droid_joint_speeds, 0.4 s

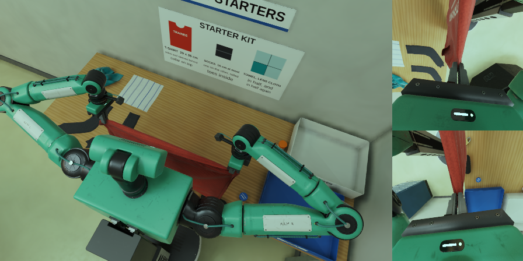R joints 127 70 -98 142 130 -100 -15, 284 -272 1374, -20 1 -98, 98 -1 -20, 4. L joints 112 76 -82 140 128 -108 -20, 289 310 1371, -21 0 -98, -98 2 21, 4. Torso joints 872. Base. Camera -90 -242 2303, 45 16 -88, 37 -93 3

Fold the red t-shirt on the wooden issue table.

[-0.18, 0.05, -0.08, 0.07, -0.31, 0.12, -0.04, 0.97, -0.18, 0.05, -0.08, 0.06, -0.29, 0.13, -0.08, 0.99, 0.000, 0.000, 0.000, 0.000]
